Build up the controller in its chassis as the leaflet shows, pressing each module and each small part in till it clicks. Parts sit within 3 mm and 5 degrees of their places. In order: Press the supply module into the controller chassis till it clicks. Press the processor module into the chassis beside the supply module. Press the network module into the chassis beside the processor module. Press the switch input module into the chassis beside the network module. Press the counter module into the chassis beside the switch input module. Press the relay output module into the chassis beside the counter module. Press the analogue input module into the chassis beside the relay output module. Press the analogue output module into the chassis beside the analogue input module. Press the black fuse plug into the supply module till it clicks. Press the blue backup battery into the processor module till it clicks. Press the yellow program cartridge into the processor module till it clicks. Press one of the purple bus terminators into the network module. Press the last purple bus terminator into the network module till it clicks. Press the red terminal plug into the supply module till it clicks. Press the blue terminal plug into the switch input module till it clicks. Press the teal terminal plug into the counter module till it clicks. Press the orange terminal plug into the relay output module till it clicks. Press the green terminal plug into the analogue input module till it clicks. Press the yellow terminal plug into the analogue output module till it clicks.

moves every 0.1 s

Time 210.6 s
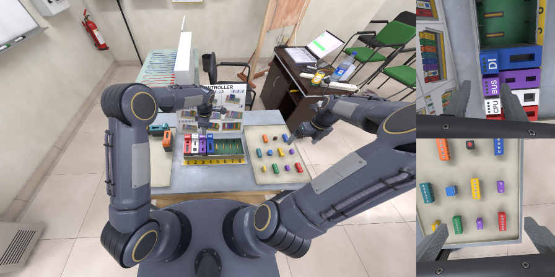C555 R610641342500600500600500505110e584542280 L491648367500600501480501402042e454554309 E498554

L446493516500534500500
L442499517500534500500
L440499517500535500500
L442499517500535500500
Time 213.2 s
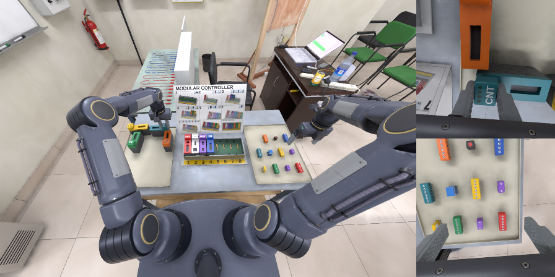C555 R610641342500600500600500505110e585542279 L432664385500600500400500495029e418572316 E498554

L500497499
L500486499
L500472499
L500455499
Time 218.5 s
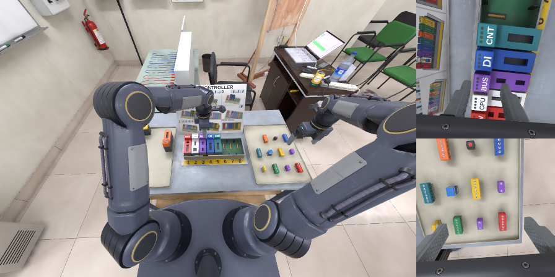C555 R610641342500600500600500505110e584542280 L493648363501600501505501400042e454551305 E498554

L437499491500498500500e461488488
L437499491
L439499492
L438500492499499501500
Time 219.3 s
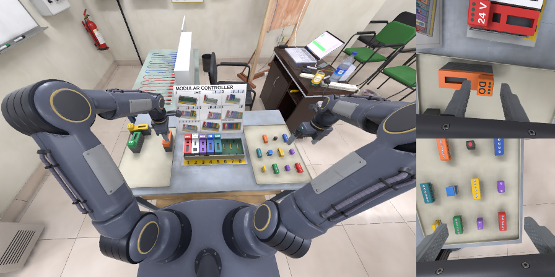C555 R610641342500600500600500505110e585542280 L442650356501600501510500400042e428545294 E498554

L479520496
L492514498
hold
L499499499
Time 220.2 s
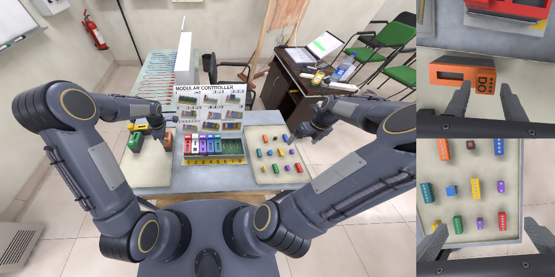C555 R610641342500600500600500505110e585542280 L439659356500600500509500400042e427548298 E498554

L500518499500500500460
L500510499500500500460
L500503499500500500460
L500500499
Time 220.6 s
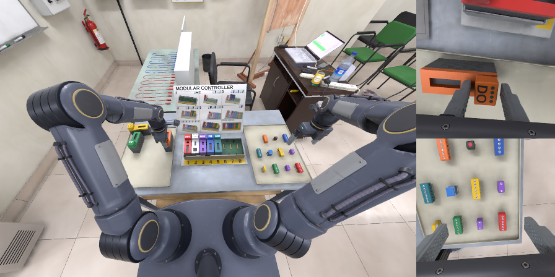C555 R610641342500600500600500505110e585542280 L439664356499600500509500400042e428550301 E498554

hold
L500500499500500500470
L500497499
L499486499e496496493
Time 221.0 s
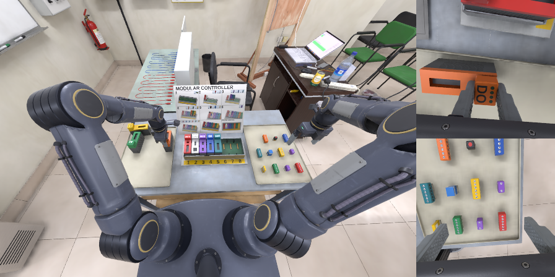C555 R610641342500600500600500505110e585542280 L439664355499600500509500400029e428550301 E498554

L499471500e495491485
L499454500501501500500e495485477
L501445499500506500500
L507449500500518500500
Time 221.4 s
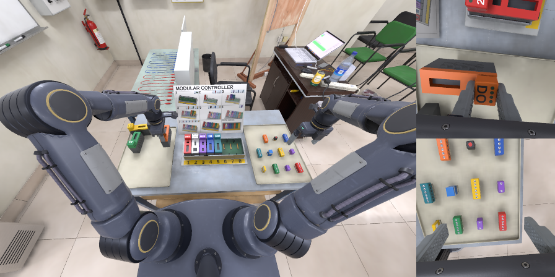C555 R610641342500600500600500505110e585542280 L439648356499600500506500400029e426545292 E498554

L514460501500531500500
L524473502500538500500
L530481503500538500500
L534488503500538500500
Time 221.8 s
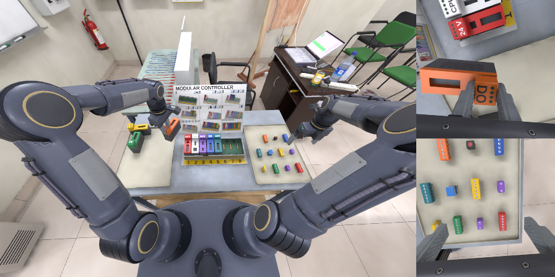C555 R610641342500600500600500505110e585542280 L446636356499600499465499406029e426543290 E498554

L537492504501538500500
L537496503501538500500
L538498503500539499500
L538499503500539499500
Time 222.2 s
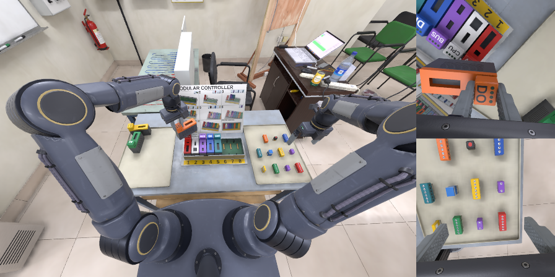C555 R610641342500600500600500505110e584542280 L463633359499600500417499444029e430545294 E498554

L537499504500538499500
L537498503501538500500
L538499503501539500500e511512519
L538499503501539499500
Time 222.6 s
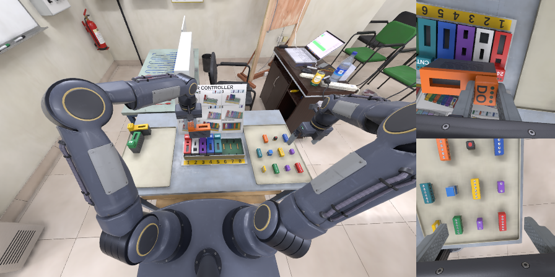C555 R610641342500600500600500505110e584542280 L479633360499600501400499496029e434548301 E498554

L536499503500538499500
L537499503500538500500
L537499503500538500500
L538499503500539499500
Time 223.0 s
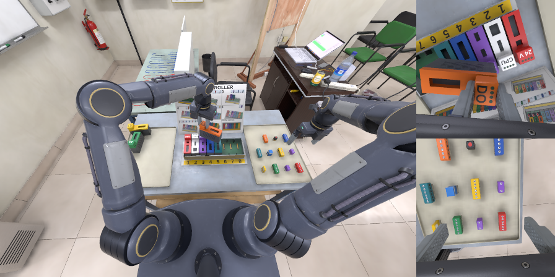C555 R610641342500600500600500505110e584542280 L494634362499600500413499549029e441554308 E498554

L537499503501539499500
L536499503501538500500
L536499503500538500500
L535499503500536500500
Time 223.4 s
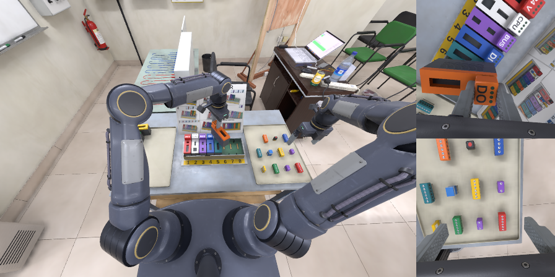C555 R610641342500600500600500505110e584542280 L510634364500600501452499588029e450561314 E498554

L533499502500534499500
L525502501500529499500
L516506501500522499500e512515509
L508505500500513500500e506511506
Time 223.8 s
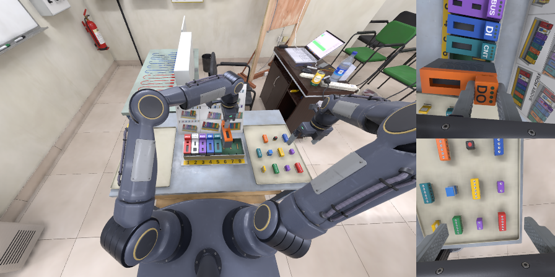C555 R610641342500600500600500505110e584542279 L521635365501600501492499600029e458567318 E498554

hold
hold
hold
hold
hold
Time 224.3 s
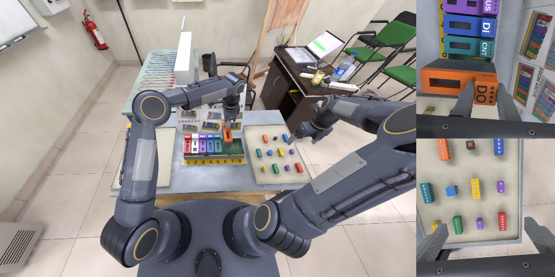C555 R610641342500600500600500505110e584542279 L521635366500600501496499600029e458568319 E498554

L499508498
L499519498499500499500
L498531498
L498535499
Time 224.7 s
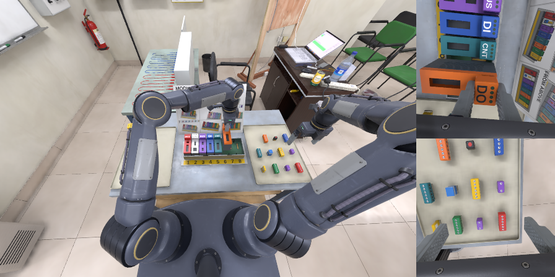C555 R610641342500600500600500505110e584542279 L521643365501600500496500600029e458570320 E498554

L499532499
L499525499
L499523498
L499523499501500500500
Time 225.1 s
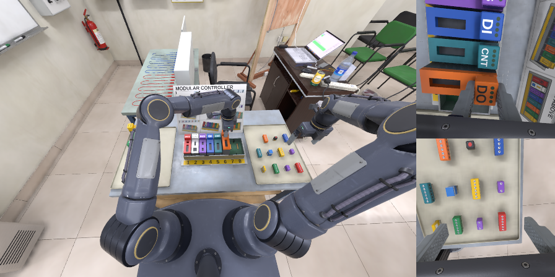C555 R610641342500600500600500505110e584542279 L521655365501600500496500600029e458574323 E498554

L499524499502500500500
L499523499502500500500
L499519499
L499510500
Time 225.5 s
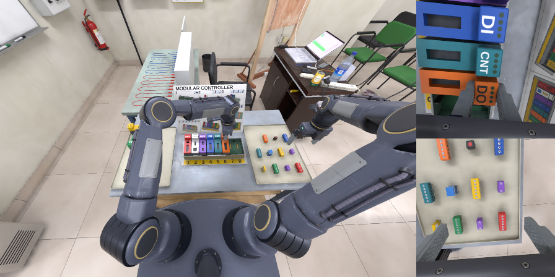C555 R610641342500600500600500505110e584542280 L522661366501600501496499600030e459577324 E498554

L498504499
L498499499499500500500
L499497499
hold
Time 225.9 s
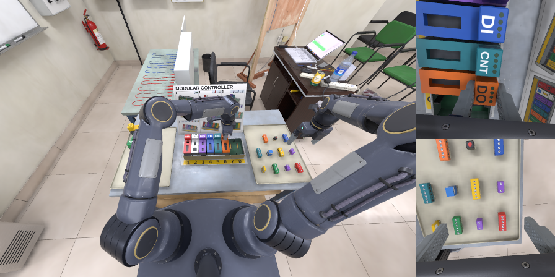C555 R610641342500600500600500505110e584542280 L521661366501600501496499600029e459576324 E498554

hold
hold
L499498499500500500513
hold
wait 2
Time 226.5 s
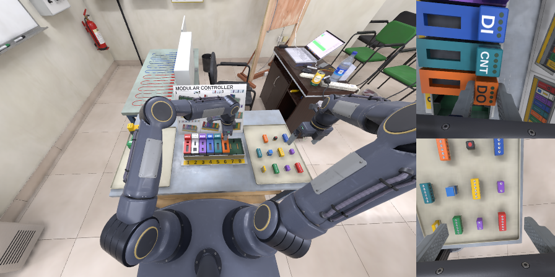C555 R610641342500600500600500505110e584542279 L521661366501600501496499600036e459576324 E498554

hold
hold
L499497498
L498483498e496497499
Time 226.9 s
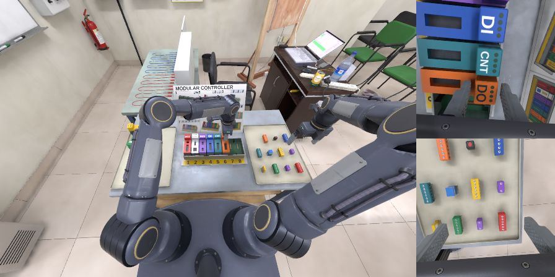C555 R610641342500600500600500505110e584542279 L521660365501600501496499600042e459576324 E498554

L494468498
L475465498
L453473495
L436485494
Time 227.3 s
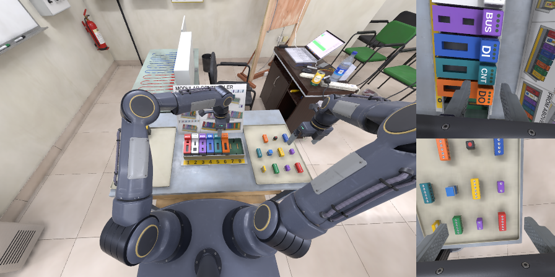C555 R610641342500600500600500505110e584542279 L509648364501600501496499600042e450569320 E498554

L430494493499501500500
L429499493
L430500493
L430499493e453490478
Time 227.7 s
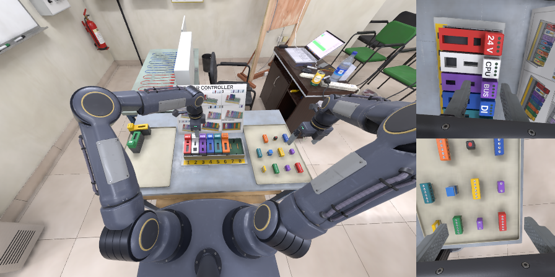C555 R610641342500600500600500505110e584542280 L480647362501600501497500600042e429561312 E498554

L429499493e455492476
L428500493e459493473
L428500493500501501500
L430499493
